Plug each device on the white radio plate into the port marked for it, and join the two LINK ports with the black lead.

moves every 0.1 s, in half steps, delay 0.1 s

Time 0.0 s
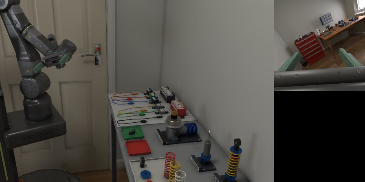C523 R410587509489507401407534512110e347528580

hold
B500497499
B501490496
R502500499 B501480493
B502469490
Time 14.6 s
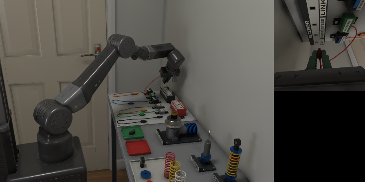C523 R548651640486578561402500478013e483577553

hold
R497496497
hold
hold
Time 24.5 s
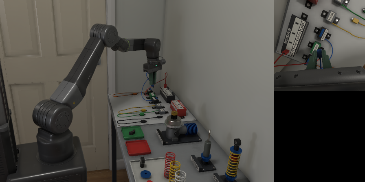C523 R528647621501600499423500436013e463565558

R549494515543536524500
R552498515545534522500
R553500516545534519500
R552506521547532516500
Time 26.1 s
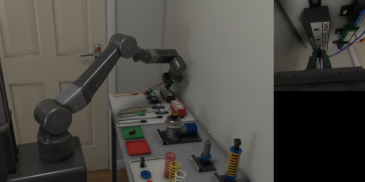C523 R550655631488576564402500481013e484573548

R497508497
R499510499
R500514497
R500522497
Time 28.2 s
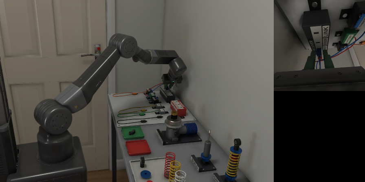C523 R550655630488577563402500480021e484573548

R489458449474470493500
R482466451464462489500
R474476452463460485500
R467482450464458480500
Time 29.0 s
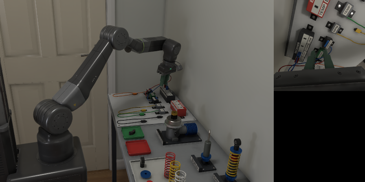C523 R538644608491599509430501429021e471562549

R445494463473458470500
R441494470476458467500
R438496476479458464500
R436496481483458462500
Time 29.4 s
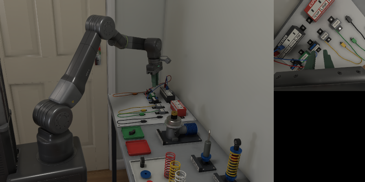C523 R525643602517598492456500410021e455550546

R434496489486458462500
R432496494489460462500
R429500500493460461500
R423504513496460461500
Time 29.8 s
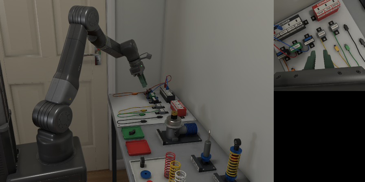C523 R510643601547588494487500401021e439541541

R416508532497460462500
R425516558500462465500
R440526586504464469500
R459536604506470473500
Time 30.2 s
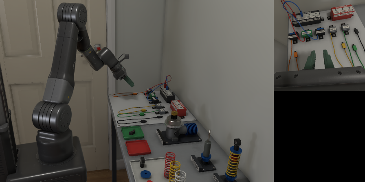C523 R494647614569572511516500401021e430542546

R475542610506474476500
R490548594505482483500
R502554559504490490500
R508542529
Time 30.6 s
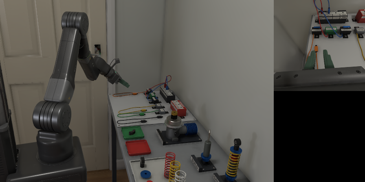C523 R490656632575562523529499404021e430551558

R507518510
hold
hold
hold
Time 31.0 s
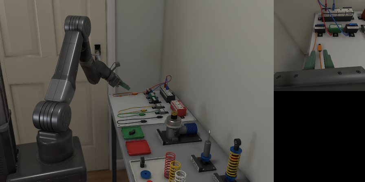C523 R491660635575561524530500405021e432556563

hold
hold
R503498497
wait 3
R511510502
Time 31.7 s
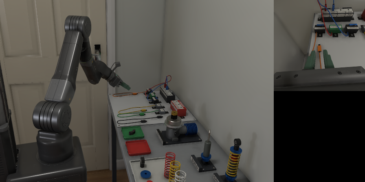C523 R491660635575561524530500405021e432556563

R524522506
R531530507500502500500
R533530506
R527526506
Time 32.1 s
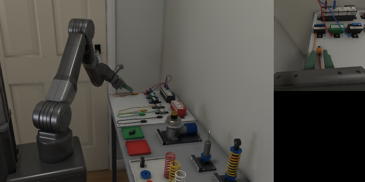C523 R498666637576561523529499404021e437561567

R519520503
R510512501
R506506500
hold
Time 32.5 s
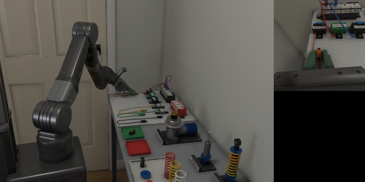C523 R501670638576561523529500404021e439564569

hold
R499498499500502500479
hold
hold
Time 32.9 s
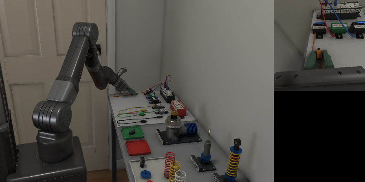C523 R501670638576561522529500404021e439564569

R500498497
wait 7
R497498497
hold
hold
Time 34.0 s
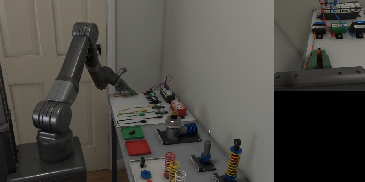C523 R500670637576561522529499404013e439564569

hold
R500466494
R501432487501502501500
R504416457498512511500
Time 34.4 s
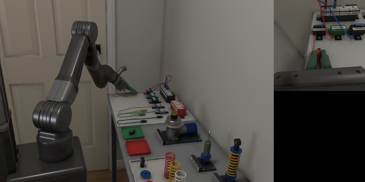C523 R501665637576561522528500404013e439562568

R508422429494524521500
R512442413494534530500
R513466409497540535500
R518482413497542538500
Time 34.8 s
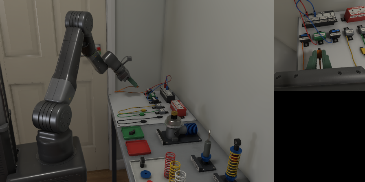C523 R503651622566575507509501400013e435550555

R522486420500542538500
R533490432503540538500
R543490444506540538500
R549492461509540538500
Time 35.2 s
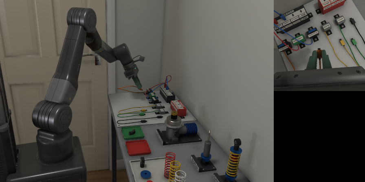C523 R510648604538592490475500403013e443546547

R553492478513540536500
R553492492516540533500
R552492499518540533500
R551494504521540533500
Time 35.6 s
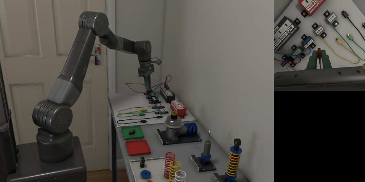C523 R522647602509599495446500416013e456551547

R551494506524540530500
R551496512525540526500
R555496518526540524500
R553496525531540523500
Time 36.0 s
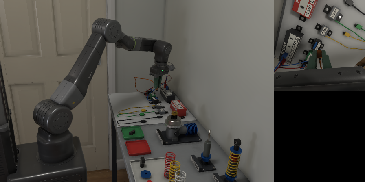C523 R533646605490599511426500433013e466556546

R554496530532540521500
R550498538535542518500
R548502542535542516500
R546510545536540511500
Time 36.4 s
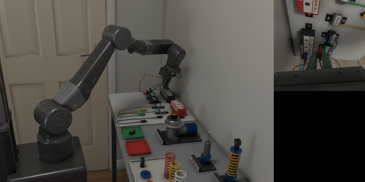C523 R544646613483590539408500460013e477563544

R539524547536538508500
R524536536524524506500
R509542522510510501500
R500528511
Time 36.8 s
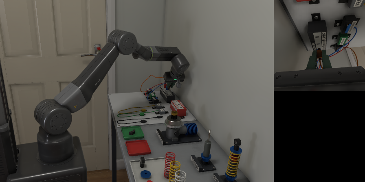C523 R552654622489579560402500482013e484569544

hold
R497498497500500500500
hold
R498500496
R497502497
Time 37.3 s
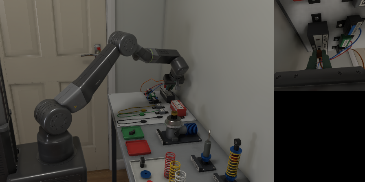C523 R552655623489579561402500482013e484570544

R497504497
R499506499
R500508497
R500512497
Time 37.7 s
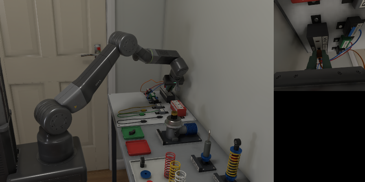C523 R552656623489579561402500482013e484570544

R498518496
R497526497
R497534497
R497526497
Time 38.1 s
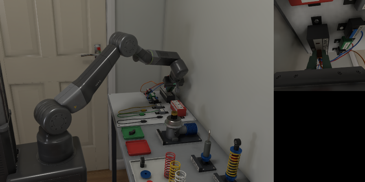C523 R552658623489578562402501482013e485571545

R497524497
R497514497
R497502497
R497498497
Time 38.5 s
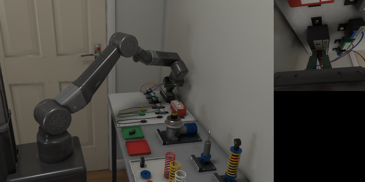C523 R552658623489578562402501482013e485571545

R497494497
hold
hold
R497494497500500500510
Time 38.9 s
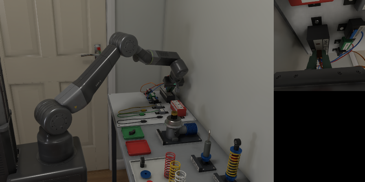C523 R552658623489579561402500482013e484571545

R498494496500500500508
hold
hold
R498484485497498500500
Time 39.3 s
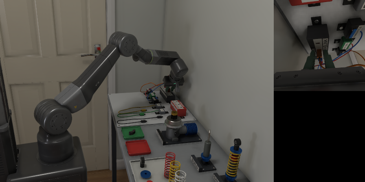C523 R552657623489579560402500482021e484570545

R498458460490494499500
R495444435480486495500
R484450420466478490500
R474466416456470486500
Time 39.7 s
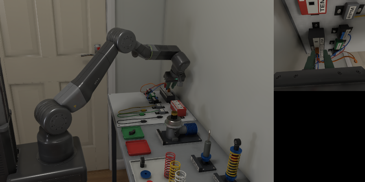C523 R551649612487586550403501475021e482565541

R468478419453466484500
R469486422454464479500
R466492425455464478500
R465494429459462476500
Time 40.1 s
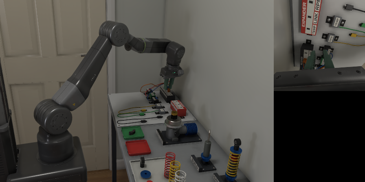C523 R544644593494599511415501448021e472556540

R465494432462460473500
R461496436465458470500
R457500441469458469500
R451504447473456467500
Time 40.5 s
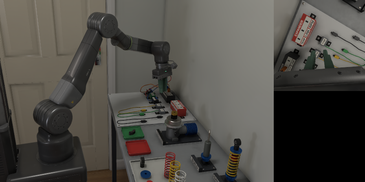C523 R535644579516598487435501424021e459546537

R444506451476456467500
R440508459480456468500
R435512467484454467500
R430516473487452467500
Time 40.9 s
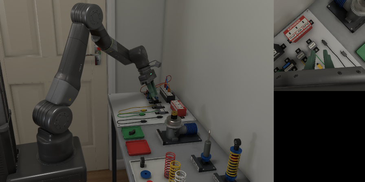C523 R523646571546587483465500406021e444538531

R427520479492454468500
R430522484496456472500
R436524487498460476500
R444528490499464480500
